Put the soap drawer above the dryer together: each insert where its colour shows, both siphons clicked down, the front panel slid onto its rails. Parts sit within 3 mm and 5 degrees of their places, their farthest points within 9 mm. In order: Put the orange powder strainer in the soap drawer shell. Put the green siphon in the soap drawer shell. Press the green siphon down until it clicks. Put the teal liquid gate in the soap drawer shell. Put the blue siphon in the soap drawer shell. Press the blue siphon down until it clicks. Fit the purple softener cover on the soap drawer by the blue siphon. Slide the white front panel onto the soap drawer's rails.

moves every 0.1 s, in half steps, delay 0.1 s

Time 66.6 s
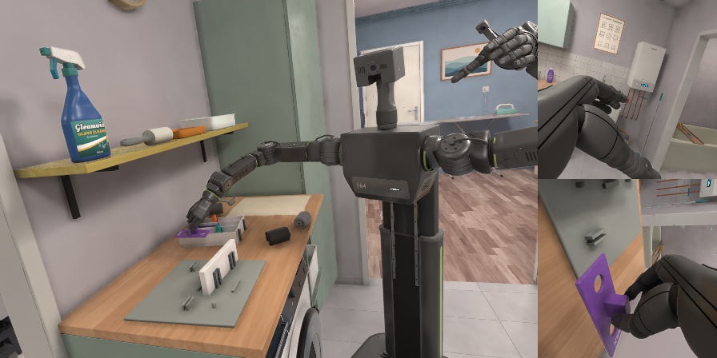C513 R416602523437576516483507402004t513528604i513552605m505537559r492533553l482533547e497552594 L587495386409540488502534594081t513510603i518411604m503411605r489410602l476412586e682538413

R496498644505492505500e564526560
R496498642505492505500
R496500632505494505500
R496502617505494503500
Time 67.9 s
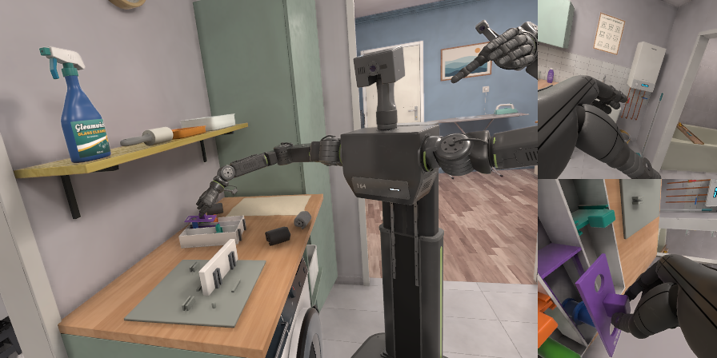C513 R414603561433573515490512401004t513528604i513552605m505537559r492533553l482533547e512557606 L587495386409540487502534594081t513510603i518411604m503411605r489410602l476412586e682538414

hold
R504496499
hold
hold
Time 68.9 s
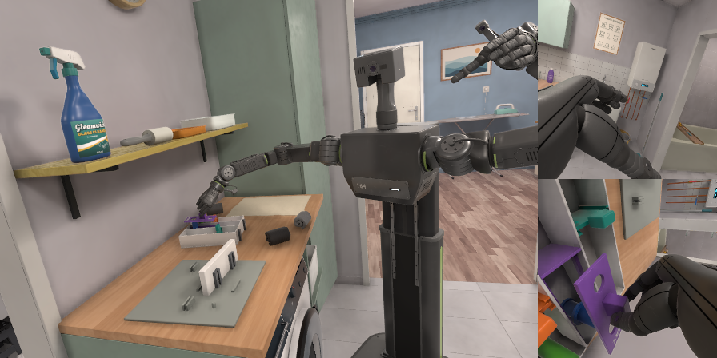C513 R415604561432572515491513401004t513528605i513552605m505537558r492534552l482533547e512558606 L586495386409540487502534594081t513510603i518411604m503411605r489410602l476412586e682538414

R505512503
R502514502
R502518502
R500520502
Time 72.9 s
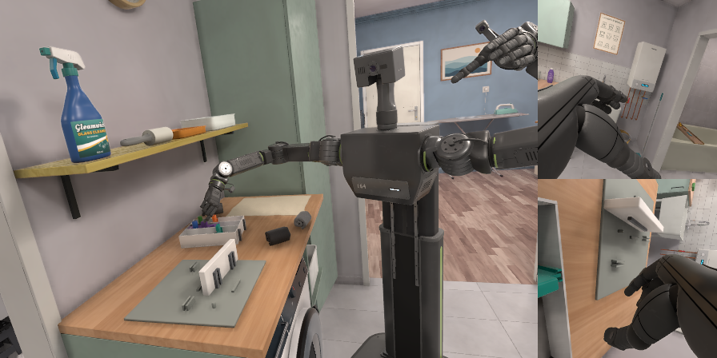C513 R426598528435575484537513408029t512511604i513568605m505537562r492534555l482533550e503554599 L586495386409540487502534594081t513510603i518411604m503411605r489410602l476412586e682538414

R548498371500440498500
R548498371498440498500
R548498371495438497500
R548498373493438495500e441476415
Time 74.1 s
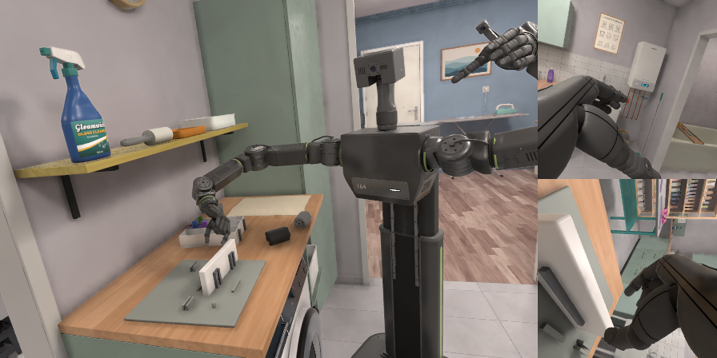C513 R445599474477571434595501468029t512511604i513568605m505537562r492534555l482533550e480552563 L587495385409540487502534594081t513510603i518411604m503411605r489410602l476412586e682538414

R506510491
hold
hold
hold
hold
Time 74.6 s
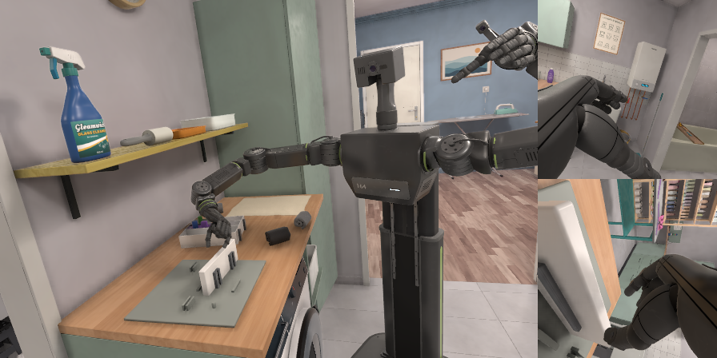C513 R446601473479571433595500470029t512511604i513568605m505537562r492534555l482533550e480554561 L587495386409540487502534594081t513510603i518411604m503411605r489410602l476412586e682538414

hold
hold
R501500504
hold
hold
R500498502
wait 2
R504512501t500505500i500495500
R507526503e500520498
R509542502500498500500t500505500i500495500e502530498
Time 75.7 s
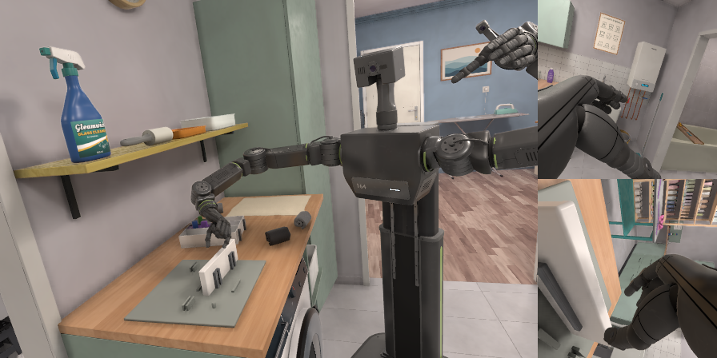C513 R446602473478571433595500470026t513513604i513565606m505537562r492534555l482533550e480554561 L587495386409540487502534594081t513510603i518411604m503411605r489410602l476412586e682538414

R507548503t500504500i500495500e503536497
R505544503t500504500i500494500e503534497
R502534502t500504500i500494500e503530495
R502522502t500504500i500494500e501518496
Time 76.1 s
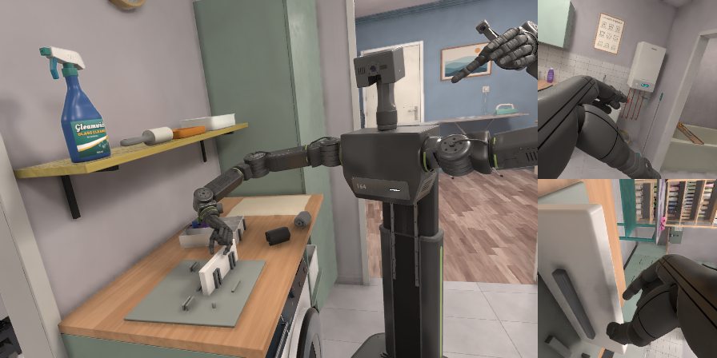C513 R447609473479571432596500470018t513518604i513559606m505537562r492534555l482533550e480560561 L587495386409540487502534594081t513510603i518411604m503411605r489410602l476412586e682538414

Rt500504500i500494500
Rt500504500i500494500
R502500502t500504500i501494500
Rt500504500i501494500
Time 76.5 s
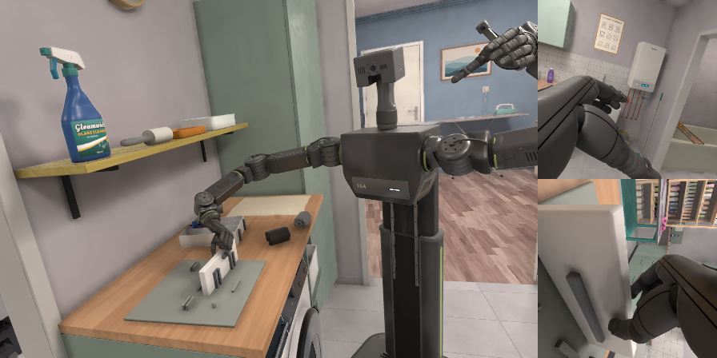C513 R447611473479571432596500470010t513522604i513552606m505537562r492534555l482533550e481561561 L587495386409540487502534594081t513510603i518411604m503411605r489410602l476412586e682538414

Rt500502500i500496499
Rt501506498i501493497m500500499r500500499l501500499
R502496502t501510497i501491496m500500497r500500497l501500498
R500492502
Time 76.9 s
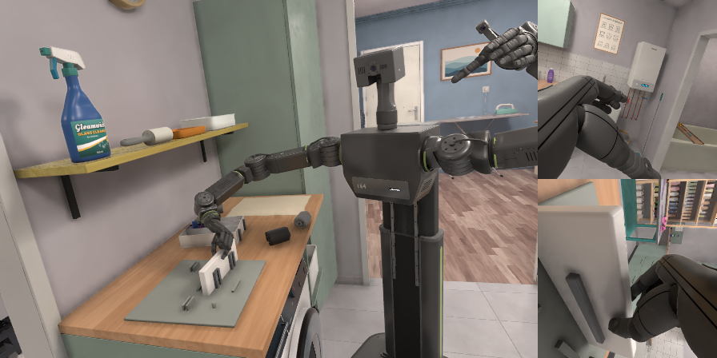C513 R447611473479571432596500470009t513522604i513550605m505537562r492534555l482533549e481561561 L587495386409540487502534594081t513510603i518411604m503411605r489410602l476412586e682538414

R500478502t501511498i502490498m500500497l501500498e500504502
R500462502t501510498m500500497r500500498l500500498
R502438502i502490497r500500498
R502416500500502500500m500500497r500500498l500500498
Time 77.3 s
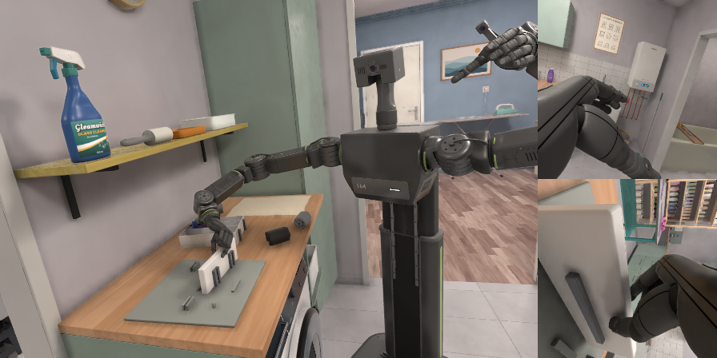C513 R447608473479571432596500470008t513523604i514550606m505537558r492534552l482533547e481560562 L586495386409540487502534594081t513510603i518411604m503411605r489410602l476412586e682538414

R500402492500510502500
R498402482500522500500m500500498r500500498l500501498
R496424470500534500500m500500498r500500498
R494448462500542500500
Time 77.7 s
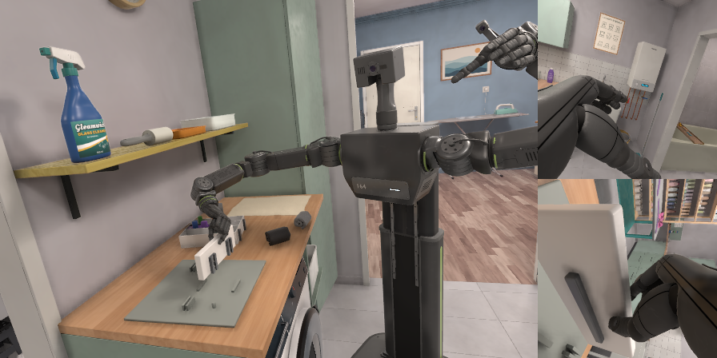C513 R446594471475571434593500464008t513523605i514550606m505537555r492534550l482534544e481556564 L587495386409540487502534594081t513510603i518411604m503411605r489410602l476412586e682538414

R493472457500548500500e498478502
R492486455498550500500m500501498r500501499l500501499
R492494453498552500500
R494496452498552500500
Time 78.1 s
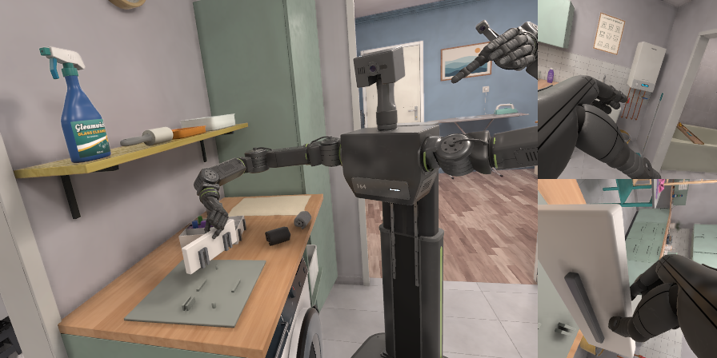C513 R444590465459571443582501442009t513523605i514550606m505538553r492534548l482535543e481553564 L586495386409540487502534594081t513510603i518411604m503411605r489410602l476412586e682538414

R494498452498552500500
R493498450498552500500r499501499
R493498450498552502500
R493496450498550502500
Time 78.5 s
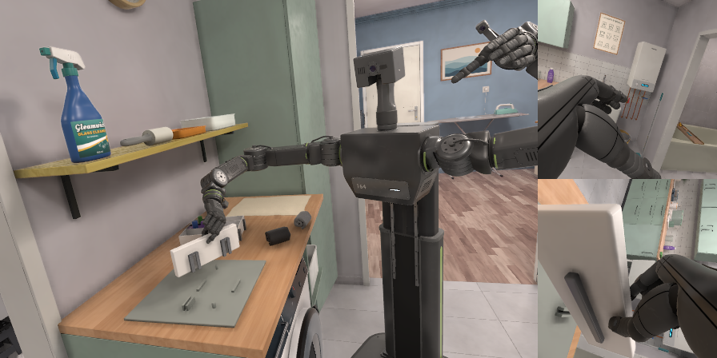C513 R442590458445572457563501422009t513523605i514550606m505538552r492535548l482535543e480550560 L587495386409540487502534594081t513510603i518411604m503411605r489410602l476412586e682538414

R493496459498542502500e493462457
R495496466498534500500e496466462
R498496480498522500500e497478474 Le500500500
hold
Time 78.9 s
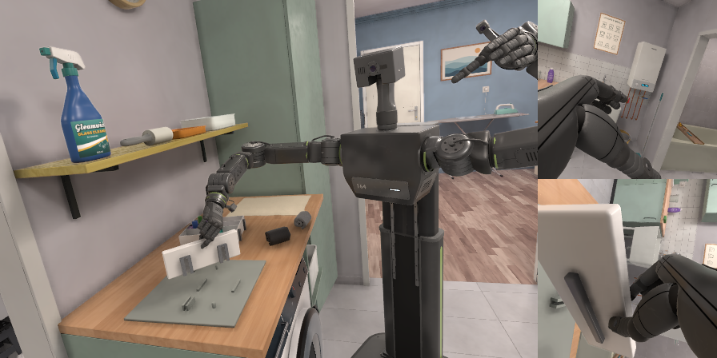C513 R440590452437571470544501410009t513523605i514550606m505538552r491536547l482535543e479545555 L587495385409540487502534594081t513510603i518411604m503411605r489410602l476412586e683538414

hold
hold
hold
hold
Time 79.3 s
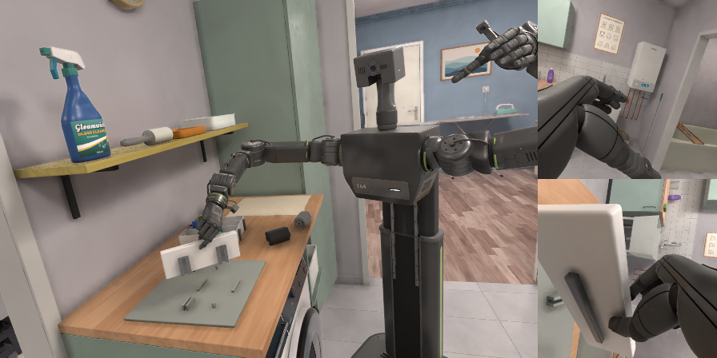C513 R440589451435571471541500409009t513523605i514550606m505538552r491536547l482535543e479544554 L587495386409540487502534594081t513510603i518411604m503411605r489410602l476412586e682538414

hold
B500502496
B501506488
B503511479
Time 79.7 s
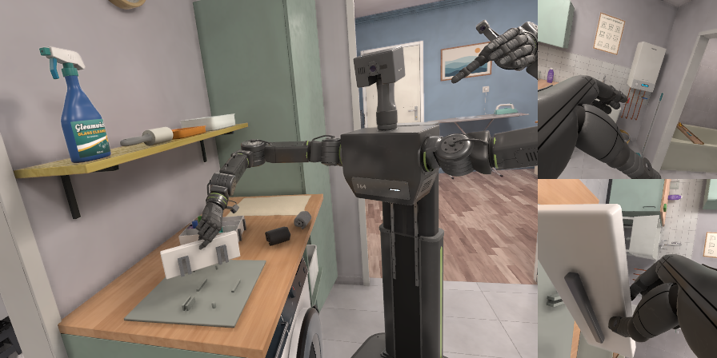C513 R440589452435571472540500408009t513523605i514550606m505538552r491536547l482535543e480544555 L586495385409540488503534594081t513510603i518411604m503411605r489410602l476412586e682538412

B504516471
B505521464
B506525456
B508528448
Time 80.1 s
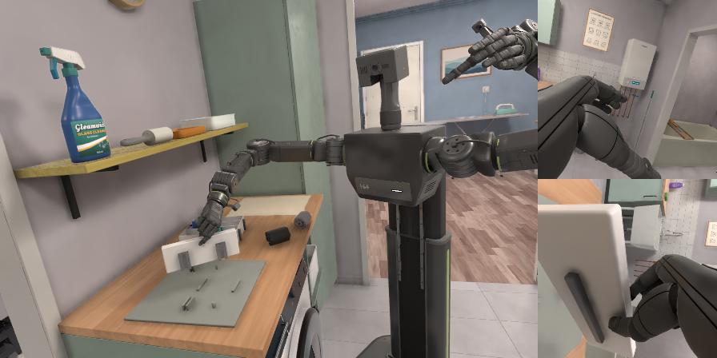C513 R438589460433571478531500405009t513523605i514550606m505538552r491536547l482535543e489544560 L577495381408540496511534593081t513510603i518411604m503411605r489410602l476412586e675538397

B509532441
B510535435
B511538430
B512540426
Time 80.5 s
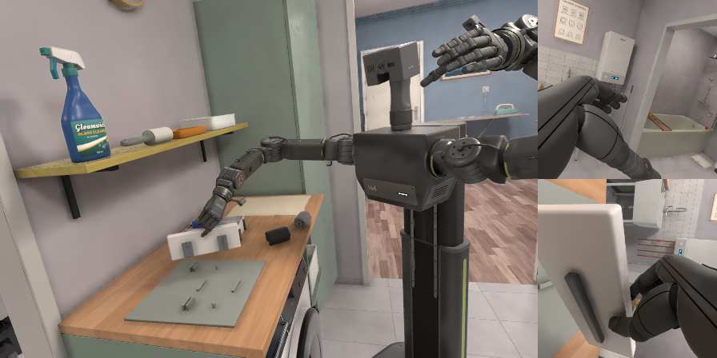C513 R438589478430571490514500401009t513523605i514550606m505538552r491536547l482535543e505544567 L560495375409540513528534590081t513510603i518411604m503411605r489410602l476412586e658538373

B513542422
B513544418
B513545416
Rt502510498 B514546415
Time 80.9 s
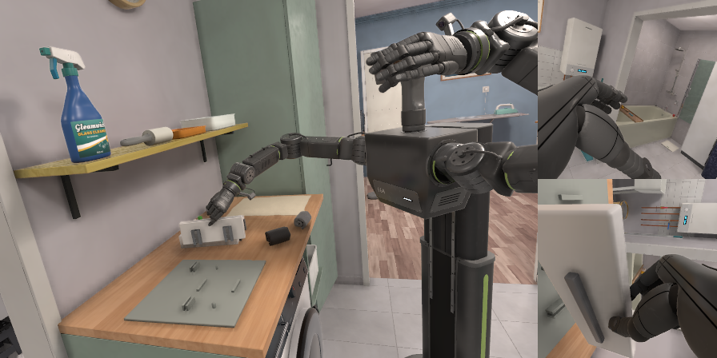C513 R441589500430571507491500400009t513523605i514550606m505538552r491536547l482535543e528544572 L537495372415540533548534581081t513510603i518411604m503411605r489410602l476412586e630538347

B514546414
B514546414
B514545416
B513544418
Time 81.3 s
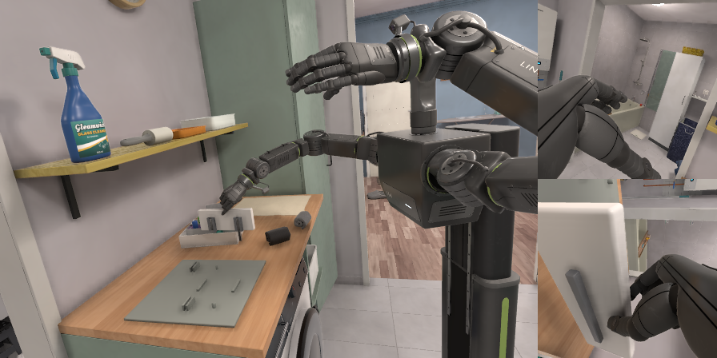C513 R450589522434571524466500406009t515523605i514550606m505538552r491536547l482535543e552544570 L511495374426540554566534567081t513510603i518411604m503411605r489410602l476412586e596538327

B512542421
B512541425
B511538430
B510535435
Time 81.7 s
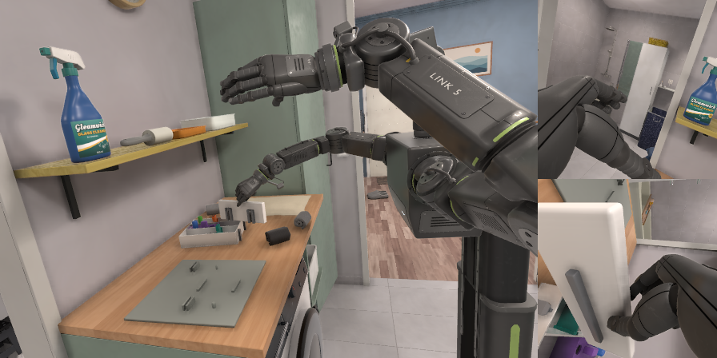C513 R464589540441571538446500416009t515523605i514550606m505538552r491536547l482535543e573544564 L489495382440540569580534550081t513510603i518411604m503411605r489410602l476412586e562538317

B509532441
B508529447
B507525455
B505520463
